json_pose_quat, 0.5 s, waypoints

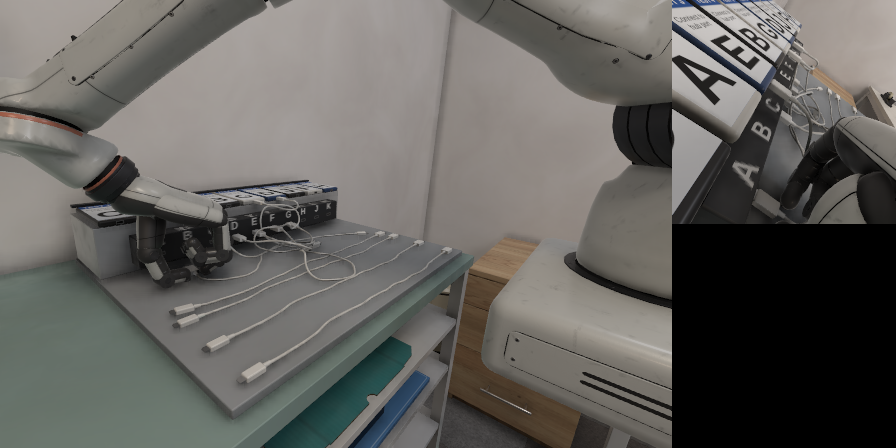R 611 253 9, -2 -12 -99, -7 -99 12, 3, tips 24 49 153, 25 87 157, 9 62 106, -14 57 93, -30 55 84. Base. Camera 123 486 254, 62 -74 -27, -76 -65 5
{"arm": {"position": [0.611, 0.253, 0.009], "rotation": [0.061, 0.997, -0.036, -0.010], "gripper": 0.003, "thumb": [0.024, 0.049, 0.153], "index": [0.025, 0.087, 0.157], "middle": [0.009, 0.062, 0.106], "ring": [-0.014, 0.057, 0.093], "little": [-0.030, 0.055, 0.084]}, "base": [0.000, 0.000, 0.000]}

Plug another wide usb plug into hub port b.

{"arm": {"position": [0.610, 0.252, 0.001], "rotation": [0.062, 0.997, -0.035, -0.011], "gripper": 0.000, "thumb": [0.026, 0.064, 0.147], "index": [0.029, 0.068, 0.148], "middle": [0.009, 0.061, 0.100], "ring": [-0.014, 0.057, 0.089], "little": [-0.029, 0.056, 0.080]}}
